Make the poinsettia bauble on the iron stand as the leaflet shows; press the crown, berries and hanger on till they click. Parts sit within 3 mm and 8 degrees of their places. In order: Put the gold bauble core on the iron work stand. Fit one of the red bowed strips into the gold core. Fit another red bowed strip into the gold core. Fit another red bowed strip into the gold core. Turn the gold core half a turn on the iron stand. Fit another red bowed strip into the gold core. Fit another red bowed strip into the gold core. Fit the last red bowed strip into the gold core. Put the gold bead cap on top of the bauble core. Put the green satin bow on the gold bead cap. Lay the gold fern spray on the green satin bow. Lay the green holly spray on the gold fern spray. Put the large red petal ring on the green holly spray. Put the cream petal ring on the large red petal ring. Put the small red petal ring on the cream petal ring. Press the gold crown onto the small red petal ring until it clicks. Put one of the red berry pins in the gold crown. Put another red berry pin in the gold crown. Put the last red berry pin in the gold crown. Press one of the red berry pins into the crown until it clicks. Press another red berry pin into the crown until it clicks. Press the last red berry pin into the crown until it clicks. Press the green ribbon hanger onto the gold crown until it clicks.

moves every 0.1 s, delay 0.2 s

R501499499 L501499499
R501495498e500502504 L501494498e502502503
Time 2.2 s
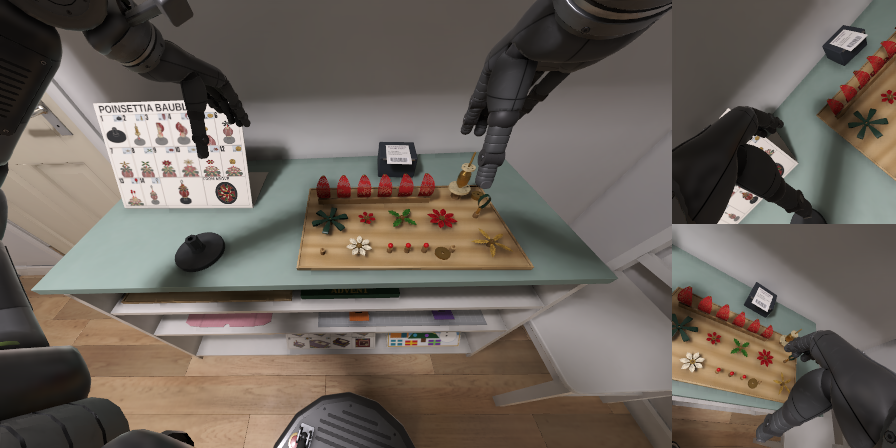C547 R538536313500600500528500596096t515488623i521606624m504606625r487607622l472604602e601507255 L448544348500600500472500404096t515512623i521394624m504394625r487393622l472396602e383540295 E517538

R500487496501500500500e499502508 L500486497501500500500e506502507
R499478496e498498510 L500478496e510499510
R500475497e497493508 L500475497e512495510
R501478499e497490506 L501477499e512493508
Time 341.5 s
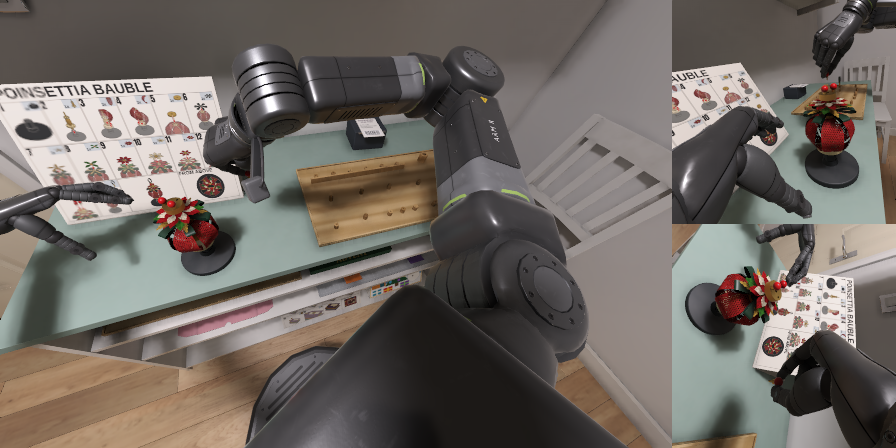C553 R458577337508588547400505506002t515534624i516558625m506544570r490540562l479540556e551539349 L396595314566574508460544420096t515512623i521394624m504394625r487393622l472396602e390585228 E457549

R452486475501513500500
R459489473500513500500
R469493474500511499500
R483500482500507500500
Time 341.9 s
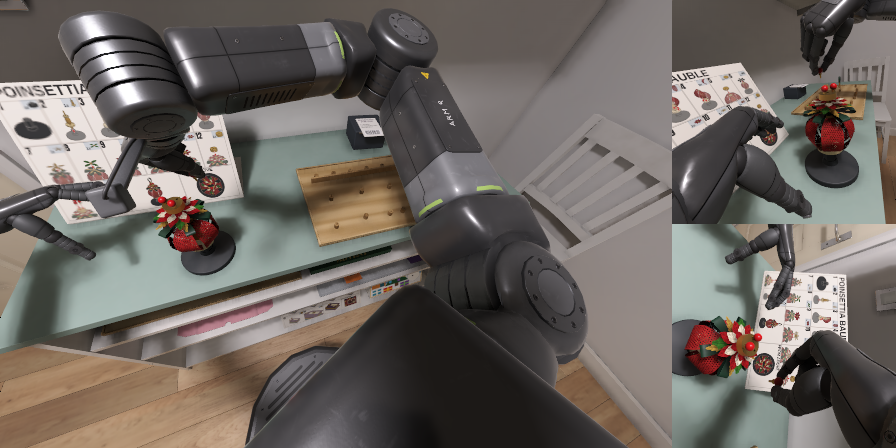C553 R437571328518588545403507525002t515534624i516558625m506544570r490540562l479540556e521530346 L396595314566574508460544420096t515512623i521394624m504394625r487393622l472396602e391585228 E457549

R493505491500504500500
hold
hold
hold
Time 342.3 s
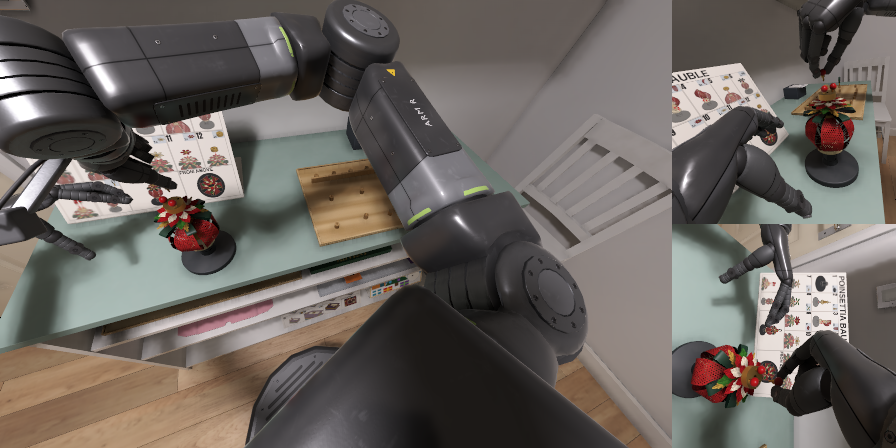C553 R431572322523588542406508534002t515534624i516558625m506544570r490540562l479540556e507529340 L396595314566574508460545420096t515512623i521394624m504394625r487393622l472396602e391585228 E457549

hold
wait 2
R502499500
hold
R502499500
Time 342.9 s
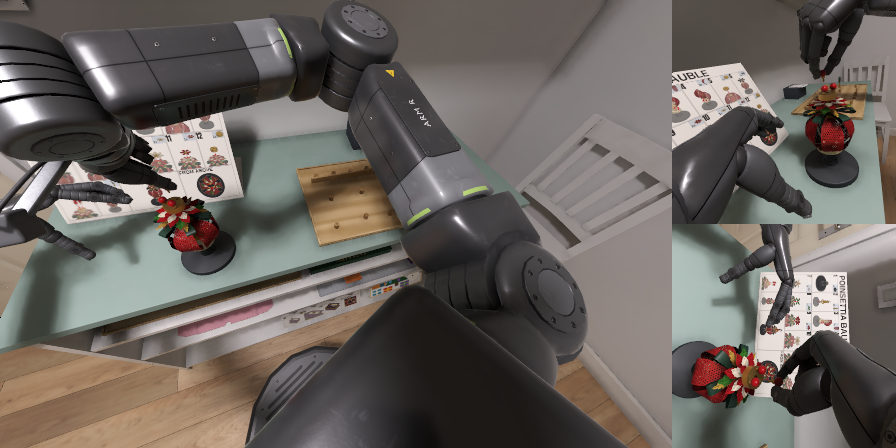C553 R431572322522588542406508534002t515534624i516558625m506544570r490540562l479540556e506529340 L396595314566574508460545420096t515512623i521394624m504394625r487393622l472396602e391585228 E457549

hold
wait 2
R501494500
R502491500501499501500e503493499
R503496500501498504500
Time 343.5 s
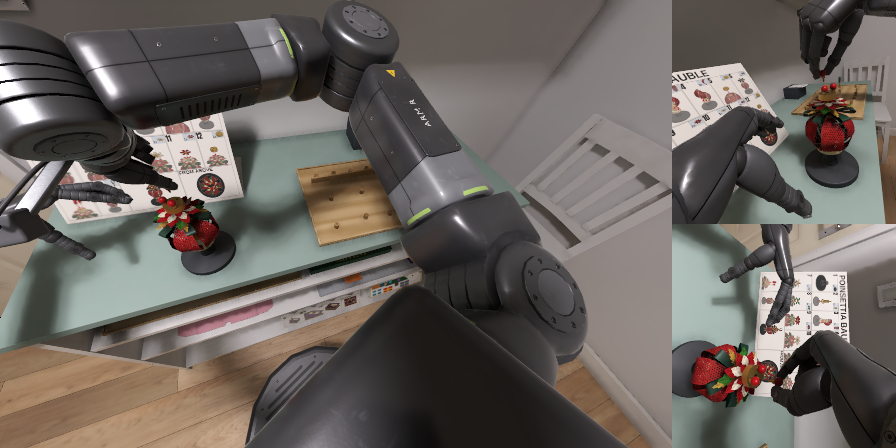C553 R431572322522588542406508534002t515534624i516558625m506544570r490540562l479540556e507529340 L396595314566574508460545420096t515512623i521394624m504394625r487393622l472396602e391585228 E457549

R504505500501497507500
R504510501500496507500
R503510501500497506500
R502509501
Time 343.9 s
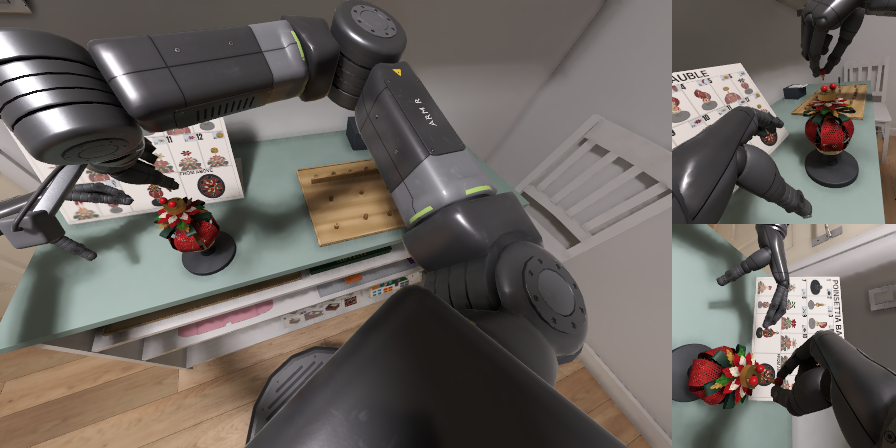C553 R431572322516588544405501531002t515534624i516558625m506544570r490540562l479540556e509529342 L396595314566574508460545420096t515512623i521394624m504394625r487393622l472396602e391585228 E457549

R501508499
R501505499
hold
hold
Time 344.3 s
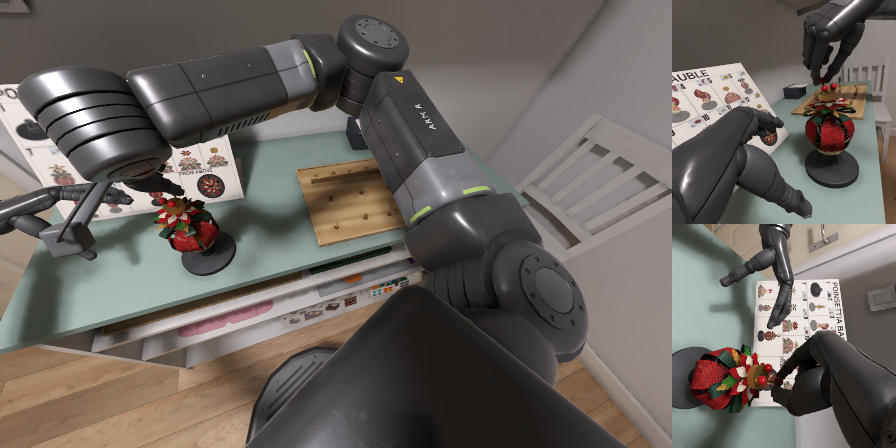C553 R431576322511589544404498529002t515534624i516558625m506544570r490540562l479540556e512532343 L396595314566574508460544420096t515512623i521394624m504394625r487393622l472396602e391585228 E457549

hold
R501499500499501499500
R501499500497501498500
R501499500
R501500500
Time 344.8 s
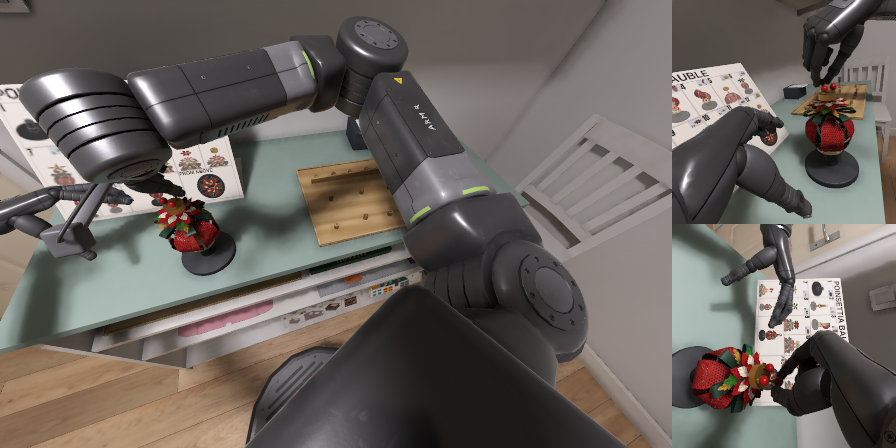C553 R431576323512589544405498530002t515534624i516558625m506544570r490540562l479540556e511532343 L396595314566574508460545420096t515512623i521394624m504394625r487393622l472396602e391585228 E457549

R501502500500501500500
R501503500
R501504500
R501504499
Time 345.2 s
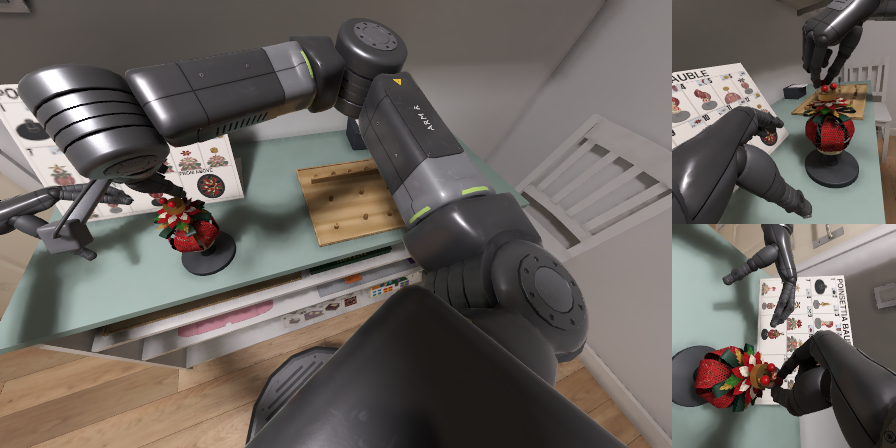C553 R432577323514590542405500530002t515534624i516558625m506544570r490540562l479540556e511533343 L396595314566574508460544420096t515512623i521394624m504394625r487393622l472396602e391585228 E457549

hold
hold
hold
Rt500502500i500498500
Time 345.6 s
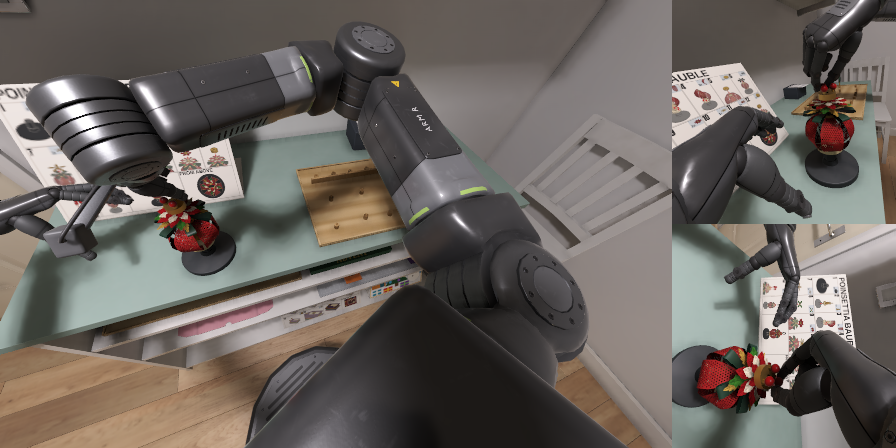C553 R432579323514590542405500531002t515534624i516558625m506544570r490540562l479540556e511534344 L396595314566574508460544420096t515512623i521394624m504394625r487393622l472396602e391585228 E457549

Rt499500500i500499500
Rt500499500i500501500
Rt500498500i500502500
Rt501498500i500503500
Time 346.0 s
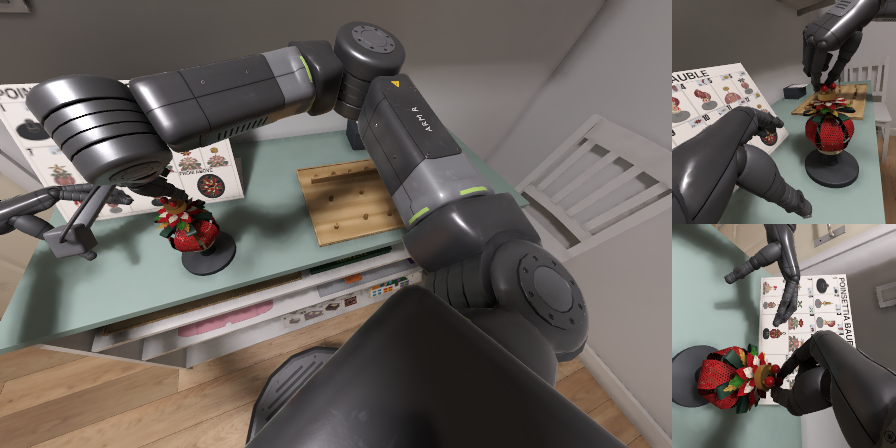C553 R432579323514590542405500531002t515534624i516558626m506544570r490540562l479540556e511534344 L396595314566574508460545420096t515512623i521394624m504394625r487393622l472396602e391585228 E457549

Rt500497500i499503500
Rt500496500i499506500m500500502r500500501l500500501
Rr500500502l500500502
R501499500m500500502
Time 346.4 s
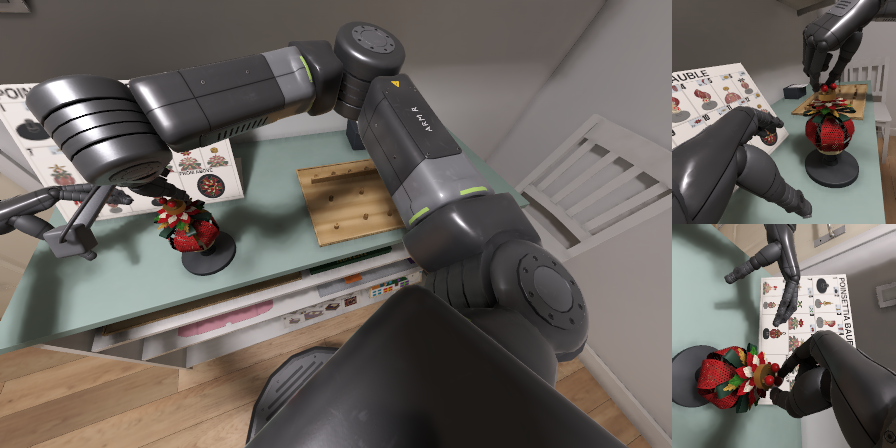C553 R432579323514590542405500531007t515530624i515561626m506544570r490540562l479540556e511534344 L396595314566574508460545420096t515512623i521394624m504394625r487393622l472396602e391585228 E457549

Rt500499500m500500502r500500502
Rm500500502r500500502l500500501
hold
R502498499m500500501
R502496499l501499501
R502492499
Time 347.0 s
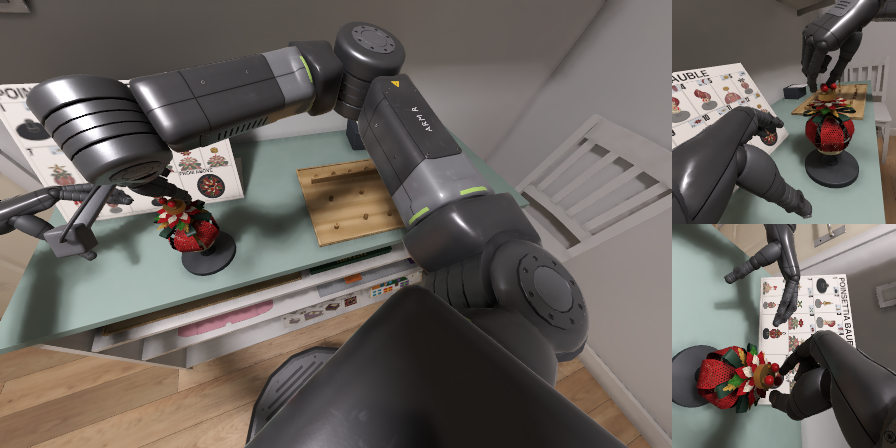C553 R432579323514590542405500531012t515528624i515566626m507544573r490540566l478540559e511534344 L396595314566574508460545420096t515512623i521394624m504394625r487393622l472396602e391585228 E457549

R502489499
R501487500
R501488500
R501492499
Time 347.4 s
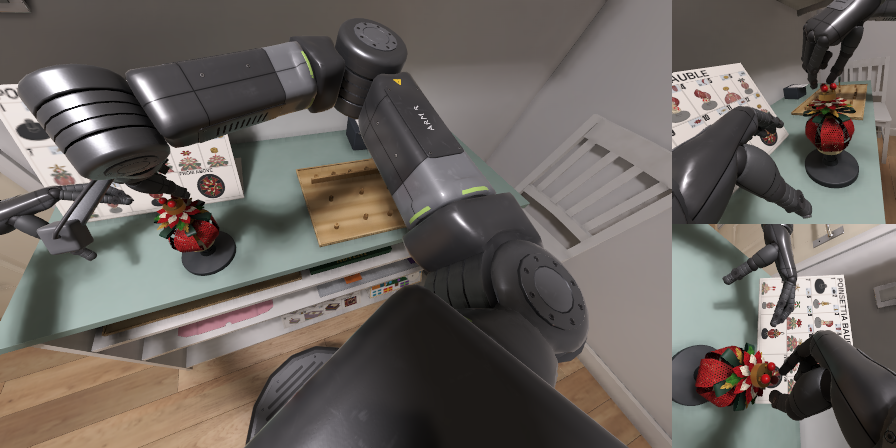C553 R432576322514590542405500531012t515528624i515566626m507544574r490540566l479539560e511533343 L396595314566574508460545420096t515512623i521394624m504394625r487393622l472396602e391585228 E457549

R501496499
hold
hold
hold
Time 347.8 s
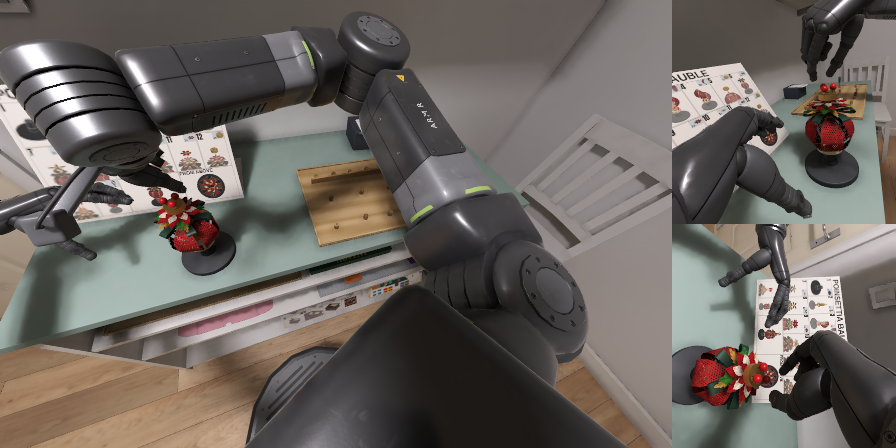C553 R432573322514590542405500531012t515528624i515566626m507544574r490540566l479539560e512531343 L396595314566574508460545420096t515512623i521394624m504394625r487393622l472396602e391585228 E457549

Rt500505500i501493500
hold
Rt500505500i501493500
Rt500505500i501493500
Rt500504500i500493500
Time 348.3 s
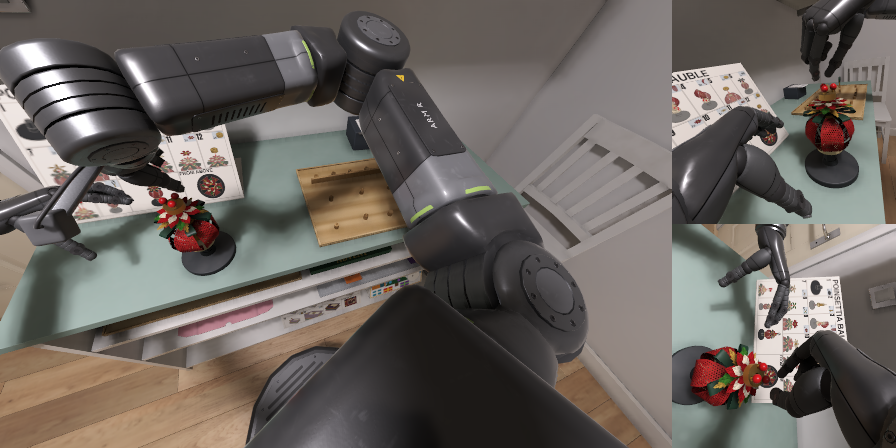C553 R432573323514590542405500531005t515532624i516560626m507544574r490540566l479539560e511531343 L396595314566574508460545420096t515512623i521394624m504394625r487393622l472396602e391585228 E457549

Rt500504500i501493499
Rt500505500
Rt500505500
Rt500505500i500499500
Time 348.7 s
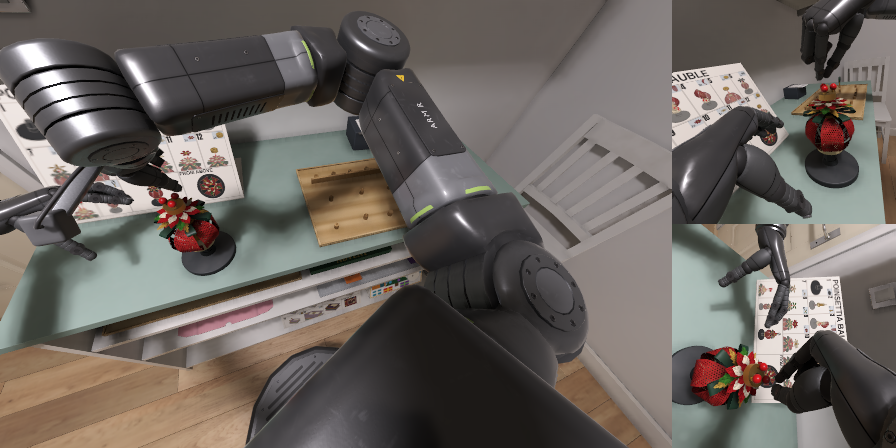C553 R432573322514590542405500531000t515537624i517552626m507544574r490540566l479539560e511531343 L396595314566574508460545420096t515512623i521394624m504394625r487393622l472396602e391585228 E457549

R501499500498500501500t500504499i500496499
R501499500495500502500t501515494i502484494m500500498r500500498l500500498
R502498501492500503500t502519492i504480491m500500497r500500497l500500497
R502498502489500504500t501510496i502490496m500500497l501500497
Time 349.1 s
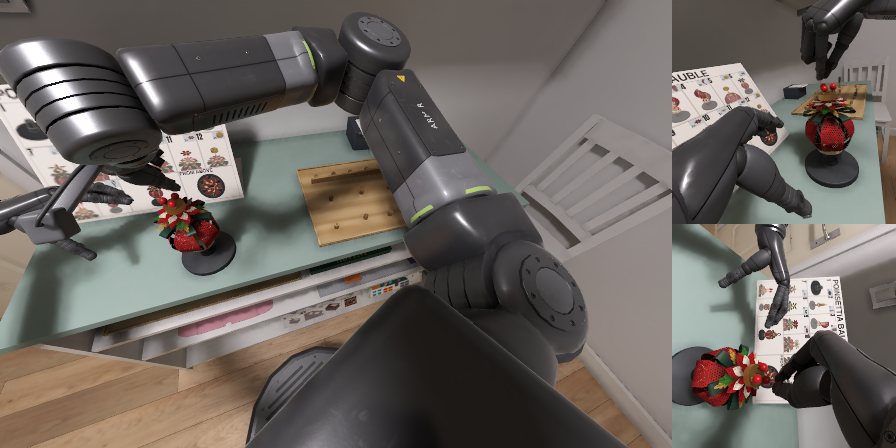C553 R432573323513591540405500531000t515540625i517552626m507544574r490540566l479539560e512531343 L396595314566574508460545420096t515512623i521394624m504394625r487393622l472396602e391585228 E457549

R502498502486500505500t501504499i501497499m500500497r500500497l501501497e516508507
R501499502485500505500t501503499m500500497r500500497
R501498502484500505500m500500497l500501498
R501499502485500505500r499501498
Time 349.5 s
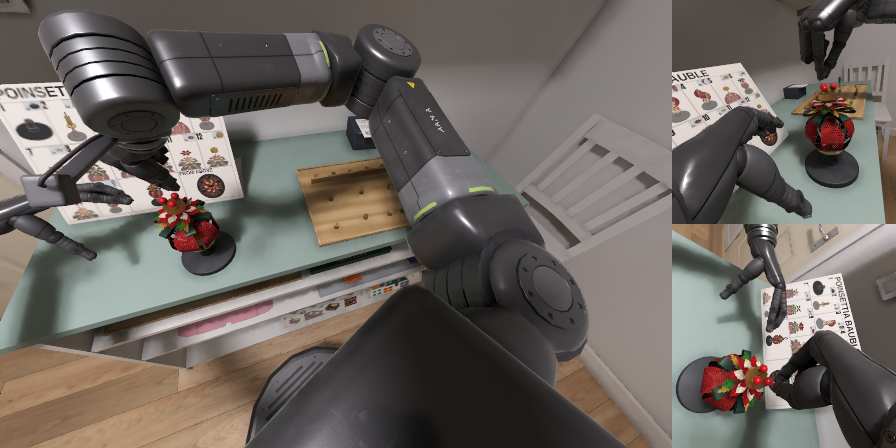C553 R432573323508597524405500531000t514540624i517551626m507544570r491540562l479540556e517534346 L396595314566574508460544420096t515512623i521394624m504394625r487393622l472396602e391585228 E457549

R502499502487500505500
R502499501491500504500
R501499500494500502500
R500499499496500501500i501497498l500500501
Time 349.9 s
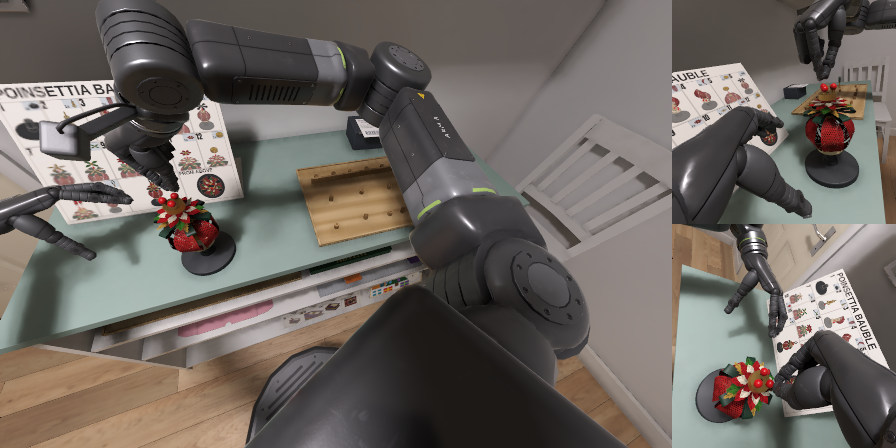C553 R432573323501600505405500531000t515540624i517551626m507544567r490541560l479540554e523539348 L396595314566574508460544420096t515512623i521394624m504394625r487393622l472396602e390585228 E457549

Ri501497499m500500501r500500501
hold
Rt500503498
hold
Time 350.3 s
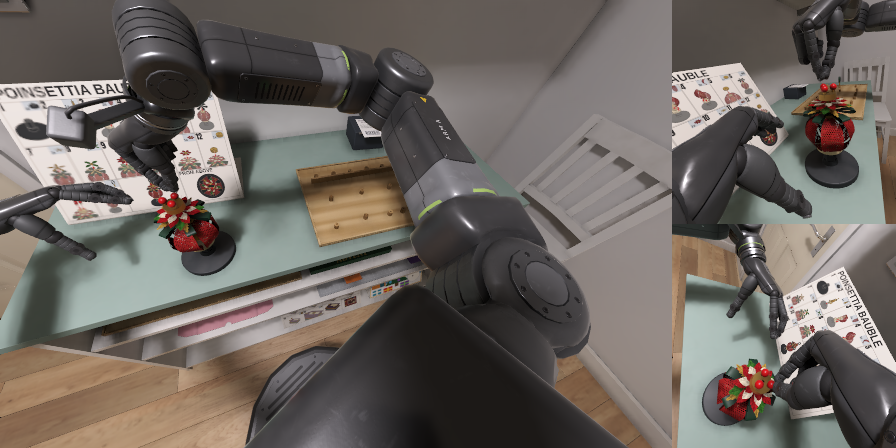C553 R432573323500600500405500531000t515540624i518552626m507544568r490541561l478540555e525541349 L396595314566574508460544420096t515512623i521394624m504394625r487393622l472396602e390585228 E457549

R501501499
R500504499
R499506499
R500506499
R501506499
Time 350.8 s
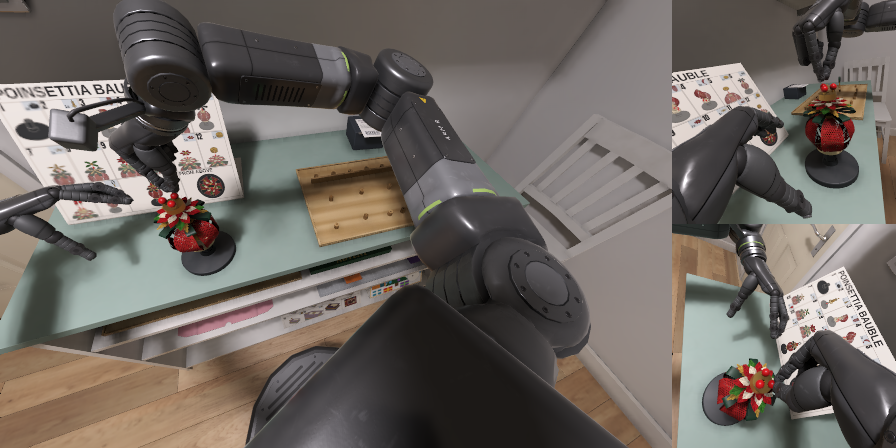C553 R432574323500600500405500531000t515540623i518551626m507544568r490541561l478540555e525542349 L396595314566574508460544420096t515512623i521394624m504394625r487393622l472396602e390585228 E457549

R501507499
R501508500t502516494i502484493
R501509500t504528487i505472485m500500499r500501499l500500499
R502510500t506535482i508466479m500500497r500501498l500501498
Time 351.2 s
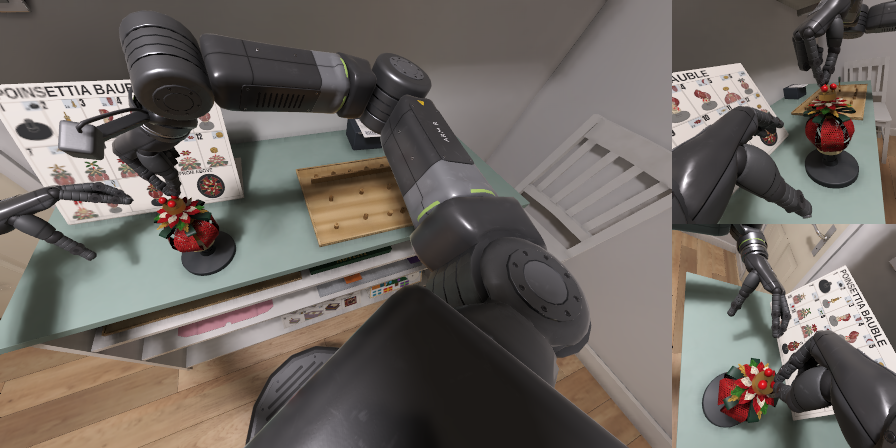C553 R431576323499600500405499531000t514540623i518551625m507544568r490541561l478540555e525543349 L396595314566574508460545420096t515512623i521394624m504394625r487393622l472396602e390585228 E457549

Rr500501497
Rm500500497l500501498
Rm500501498r500501497l500501498
Rt507534482i507467479m500501498
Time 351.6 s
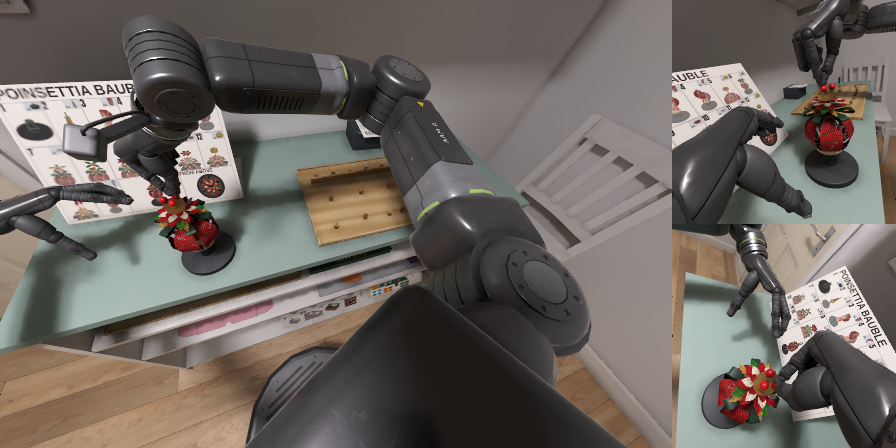C553 R431577323498600500405498531000t512542623i517549625m507544566r490542559l478541553e525544350 L396595315566574508460545420096t515512623i521394624m504394625r487393622l472396602e390585229 E457549

R502506499
R502500499
R499496497t507530485i506469482m500500499
R494493493t507524489i505474486
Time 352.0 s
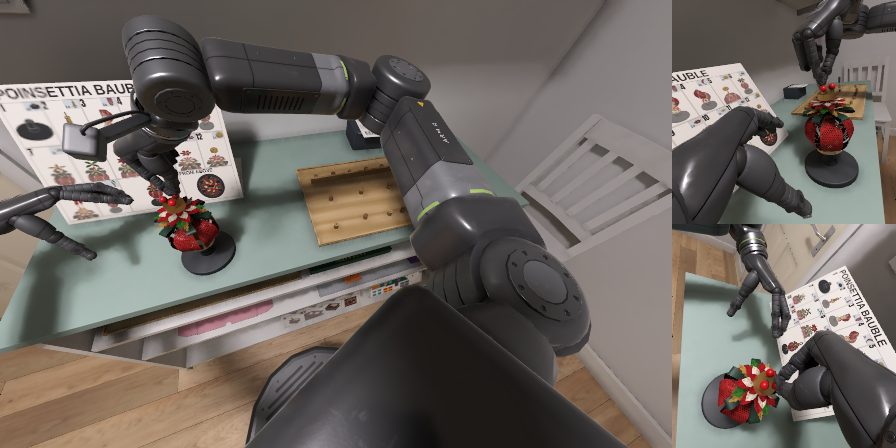C553 R431576323499600500405499531000t512543623i517549625m507545564r490543556l478542551e525543350 L396595315566574508460545420096t515512623i521394624m504394625r487393622l472396602e390585229 E457549

R491494490t507518493i503479490m500500501l501499500
R493499491t507517493i503481491r500500501
R496505495t507519492i503480490l501499501
R499507498t506516494i502484493m500500502r500500501
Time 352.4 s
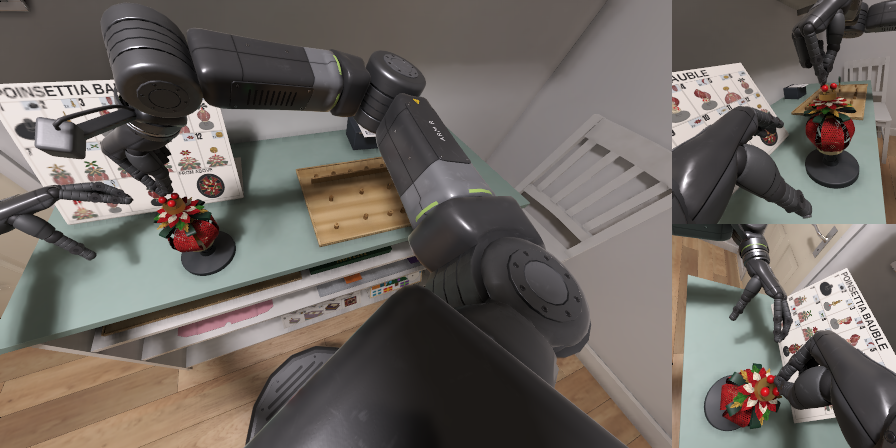C553 R429575320500600500405500531000t510544623i518549625m507545563r490543556l478542551e522542348 L396595314566574508460544420096t515512623i521394624m504394625r487393622l472396602e391585228 E457549

R501509500t506519493i503481491r500499501l500500502
R502511500r500499501l500500501
R502511500t507521491i504480490e502503501
Rt507522491i504479490e500501500
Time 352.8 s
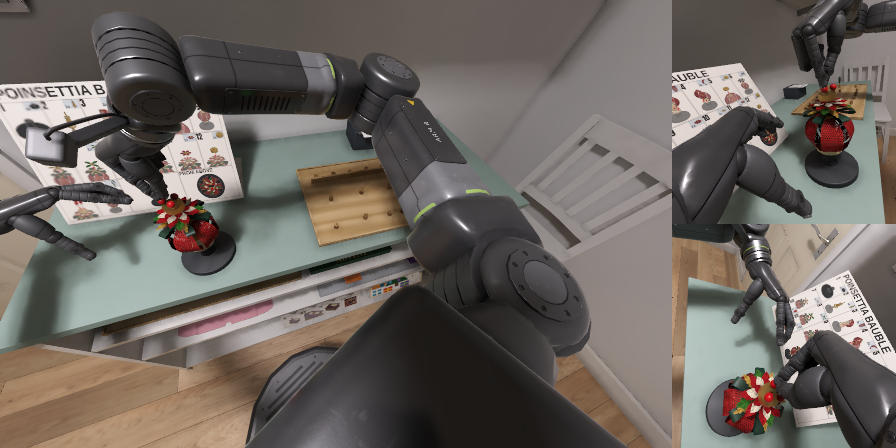C553 R427576320499600500405499531000t510542624i518548625m507545565r490542558l479541553e520543348 L396595314566574508460545420096t515512623i521394624m504394625r487393622l472396602e390585228 E457549

Rt508521492i504481491
Rt508521491
Rt507516494i502487494m500499501r500500501
R503506499t506510497i501493497l501499501
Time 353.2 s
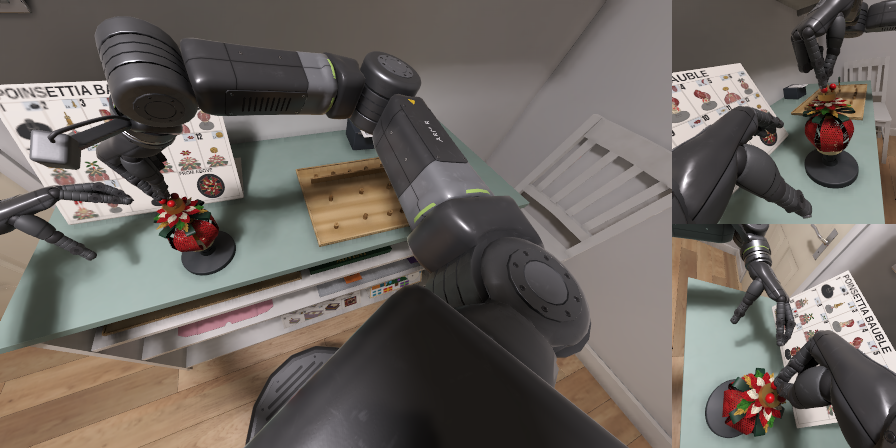C553 R427576320498600500405498531000t509542624i517546624m507545566r490542558l478541553e520542349 L396595315566574508460545420096t515512623i521394624m504394625r487393622l472396602e390585229 E457549

R503500499t506507498i500496498m500499503r500500502l501499502
R506496498r500499502
R511493496t506508498m500500503r500499502l500500502
R514494495t505510497i501492497
